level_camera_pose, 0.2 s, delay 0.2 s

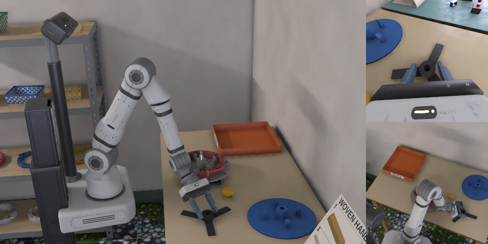R 54 975 1407, 44 64 -63, -83 0 -56, 55. Base. Camera 1002, -2 40 92, 100 4 0
R513744602544564437417500444055 B500500500

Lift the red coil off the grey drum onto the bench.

R514727610548564439421501439055
